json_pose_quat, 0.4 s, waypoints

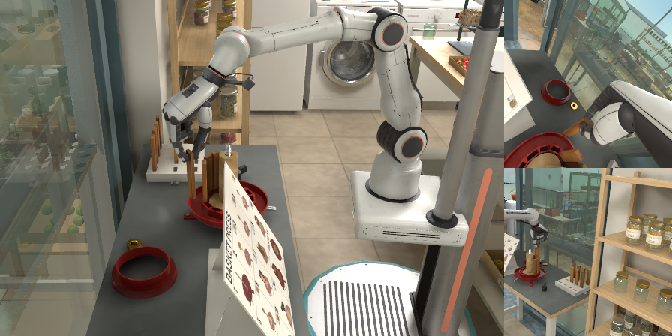R 648 292 232, 0 -1 -100, 83 56 -1, 0, tips 22 54 176, 23 82 178, 9 64 89, -14 61 79, -31 59 72. Base. Camera 388 1469 870, 7 -87 -49, -99 -10 2
{"arm": {"position": [0.648, 0.292, 0.232], "rotation": [0.002, 0.469, 0.883, -0.005], "gripper": 0.000, "thumb": [0.022, 0.054, 0.176], "index": [0.023, 0.082, 0.178], "middle": [0.009, 0.064, 0.089], "ring": [-0.014, 0.061, 0.079], "little": [-0.031, 0.059, 0.072]}, "base": [0.000, 0.000, 0.000]}

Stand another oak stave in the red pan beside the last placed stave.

{"arm": {"position": [0.610, 0.274, 0.221], "rotation": [0.002, 0.438, 0.899, 0.001], "thumb": [0.023, 0.061, 0.174], "index": [0.024, 0.073, 0.175]}}
